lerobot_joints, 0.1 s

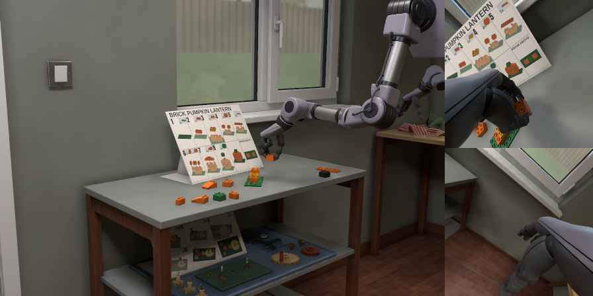R joints -41 68 124 18 -39 54, 364 -428 198, 0 0 -100, 100 0 0, 96, tips 15 -12 123, 26 105 124, 5 106 125, -16 106 122, -40 102 103. L joints -3 18 96 7 -57 18, 470 397 92, 0 0 -100, -97 -22 0, 26, tips 15 -26 124, 22 -67 125, 5 -67 126, -12 -43 55, -28 -40 51. Torso joints 657. Base. Camera -871 1781 477, 75 -63 -18, -64 -77 0
{"right_j1.pos": -41.1, "right_j2.pos": 67.7, "right_j3.pos": 123.6, "right_j4.pos": 17.5, "right_j5.pos": -39.4, "right_j6.pos": 53.6, "right_grip.pos": 100, "right_thumb_x.pos": 15.0, "right_thumb_y.pos": -12.0, "right_thumb_z.pos": 123.1, "right_index_x.pos": 25.9, "right_index_y.pos": 105.4, "right_index_z.pos": 124.4, "right_middle_x.pos": 5.0, "right_middle_y.pos": 106.3, "right_middle_z.pos": 125.3, "right_ring_x.pos": -16.1, "right_ring_y.pos": 106.2, "right_ring_z.pos": 121.7, "right_little_x.pos": -39.7, "right_little_y.pos": 102.0, "right_little_z.pos": 103.2, "left_j1.pos": -3.1, "left_j2.pos": 17.7, "left_j3.pos": 96.0, "left_j4.pos": 7.2, "left_j5.pos": -56.9, "left_j6.pos": 17.7, "left_grip.pos": 27, "left_thumb_x.pos": 14.9, "left_thumb_y.pos": -25.9, "left_thumb_z.pos": 124.2, "left_index_x.pos": 22.3, "left_index_y.pos": -67.1, "left_index_z.pos": 125.3, "left_middle_x.pos": 5.0, "left_middle_y.pos": -66.6, "left_middle_z.pos": 125.5, "left_ring_x.pos": -11.8, "left_ring_y.pos": -42.8, "left_ring_z.pos": 55.4, "left_little_x.pos": -27.7, "left_little_y.pos": -40.0, "left_little_z.pos": 50.7, "t1.pos": 656.7, "forward.pos": 0.0, "left.pos": 0.0, "turn_left.pos": 0.0}

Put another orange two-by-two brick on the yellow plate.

{"right_j1.pos": -41.1, "right_j2.pos": 67.8, "right_j3.pos": 123.6, "right_j4.pos": 17.4, "right_j5.pos": -39.5, "right_j6.pos": 53.7, "right_grip.pos": 100, "right_thumb_x.pos": 15.0, "right_thumb_y.pos": -12.0, "right_thumb_z.pos": 123.1, "right_index_x.pos": 25.9, "right_index_y.pos": 105.4, "right_index_z.pos": 124.4, "right_middle_x.pos": 5.0, "right_middle_y.pos": 106.3, "right_middle_z.pos": 125.3, "right_ring_x.pos": -16.1, "right_ring_y.pos": 106.2, "right_ring_z.pos": 121.8, "right_little_x.pos": -39.7, "right_little_y.pos": 102.0, "right_little_z.pos": 103.2, "left_j1.pos": -4.1, "left_j2.pos": 22.4, "left_j3.pos": 94.0, "left_j4.pos": 4.8, "left_j5.pos": -56.2, "left_j6.pos": 30.0, "left_grip.pos": 12, "left_thumb_x.pos": 17.8, "left_thumb_y.pos": -50.7, "left_thumb_z.pos": 116.2, "left_index_x.pos": 21.3, "left_index_y.pos": -55.7, "left_index_z.pos": 121.6, "left_middle_x.pos": 5.0, "left_middle_y.pos": -53.6, "left_middle_z.pos": 120.5, "left_ring_x.pos": -11.6, "left_ring_y.pos": -42.6, "left_ring_z.pos": 55.6, "left_little_x.pos": -27.5, "left_little_y.pos": -39.9, "left_little_z.pos": 51.0, "t1.pos": 656.7, "forward.pos": 0.0, "left.pos": 0.0, "turn_left.pos": 0.0}
